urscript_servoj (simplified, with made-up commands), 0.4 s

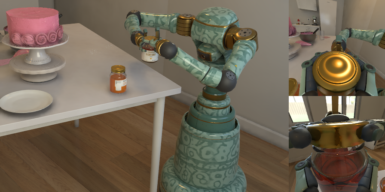R joints 100 71 -96 128 22 12 153, 406 -61 939, 38 93 0, 93 -38 0, 52, tips 0 -30 95, 0 33 95. L joints 75 22 -53 95 -45 54 -146, 394 -101 981, -32 -95 1, -95 32 0, 30, tips 0 23 95, 0 -18 94. Torso joints 210. Camera 1499 995 1438, -64 -64 -42, -72 69 5
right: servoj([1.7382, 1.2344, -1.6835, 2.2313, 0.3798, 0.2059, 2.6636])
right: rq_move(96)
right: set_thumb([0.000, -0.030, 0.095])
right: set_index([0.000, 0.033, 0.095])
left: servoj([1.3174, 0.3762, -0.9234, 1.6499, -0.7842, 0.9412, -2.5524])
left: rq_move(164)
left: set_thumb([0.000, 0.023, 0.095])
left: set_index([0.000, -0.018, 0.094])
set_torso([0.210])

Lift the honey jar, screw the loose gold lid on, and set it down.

right: servoj([1.7616, 1.2321, -1.7090, 2.2207, 0.3686, 0.2359, 2.6819])
right: rq_move(142)
right: set_thumb([0.000, 0.004, 0.082])
right: set_index([0.000, -0.020, 0.067])
left: servoj([1.3599, 0.2443, -0.8990, 1.3983, -0.6546, 1.3015, -2.6794])
left: rq_move(211)
left: set_thumb([0.000, -0.006, 0.082])
left: set_index([0.000, 0.022, 0.064])
